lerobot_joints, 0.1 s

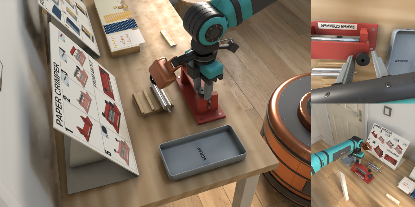R joints 0 5 100 0 75 -8, 705 -5 102, -1 0 -100, -13 99 0, 37. Camera 1067 576 765, -24 -65 -72, -91 42 -7
{"j1.pos": 0.5, "j2.pos": 5.4, "j3.pos": 99.7, "j4.pos": 0.0, "j5.pos": 75.0, "j6.pos": -8.1, "grip.pos": 34}

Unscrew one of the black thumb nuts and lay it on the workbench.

{"j1.pos": 0.5, "j2.pos": 5.3, "j3.pos": 99.8, "j4.pos": 0.0, "j5.pos": 74.9, "j6.pos": 26.4, "grip.pos": 34}
